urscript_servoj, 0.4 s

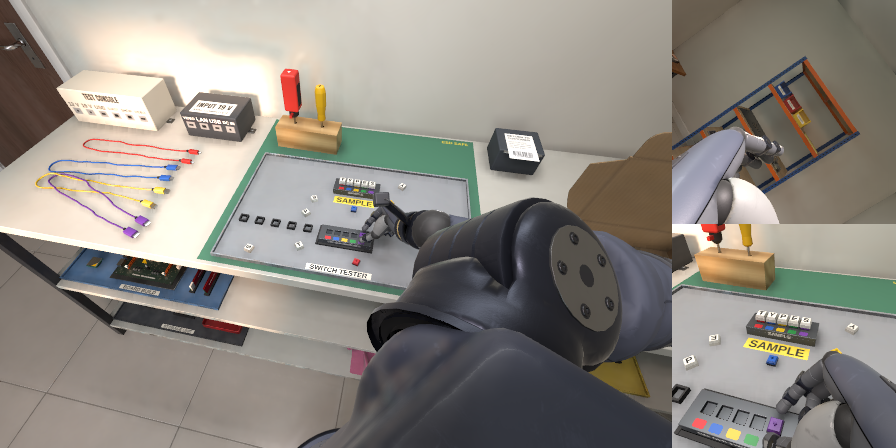R joints -57 41 28 126 12 -41 104, 328 -469 888, 50 28 -82, 42 -91 -6, 10, tips 15 28 125, 16 64 125, 6 44 70, -10 42 61, -22 40 56. L joints 45 22 -9 129 -15 -83 116, 580 296 1396, 96 -24 13, -24 -97 -3, 96, tips 15 12 123, 21 -106 124, 4 -106 125, -13 -107 122, -28 -104 102. Torso joints 772. Base. Head -52 50. Camera 97 -61 1479, 39 -50 -77, -79 -61 0
servoj([-0.9992, 0.7235, 0.4958, 2.2006, 0.2021, -0.7220, 1.8104]) # right
rq_move(227) # right
set_thumb([0.015, 0.028, 0.125]) # right
set_index([0.016, 0.064, 0.125]) # right
set_middle([0.006, 0.044, 0.070]) # right
set_ring([-0.010, 0.042, 0.061]) # right
set_little([-0.022, 0.040, 0.056]) # right
servoj([0.7839, 0.3848, -0.1548, 2.2554, -0.2684, -1.4503, 2.0217]) # left
rq_move(0) # left
set_thumb([0.015, 0.012, 0.123]) # left
set_index([0.021, -0.106, 0.124]) # left
set_middle([0.004, -0.106, 0.125]) # left
set_ring([-0.013, -0.107, 0.122]) # left
set_little([-0.028, -0.104, 0.102]) # left
set_torso([0.772])
set_base([0.000, 0.000, 0.0000])
set_head([-0.9090, 0.8789])

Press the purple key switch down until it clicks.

servoj([-0.9734, 0.6848, 0.5228, 2.2166, 0.2561, -0.7491, 1.7259]) # right
rq_move(254) # right
set_thumb([0.015, 0.037, 0.124]) # right
set_index([0.017, 0.055, 0.126]) # right
set_middle([0.006, 0.044, 0.074]) # right
set_ring([-0.010, 0.041, 0.066]) # right
set_little([-0.021, 0.039, 0.060]) # right
servoj([0.7838, 0.3843, -0.1561, 2.2548, -0.2697, -1.4501, 2.0221]) # left
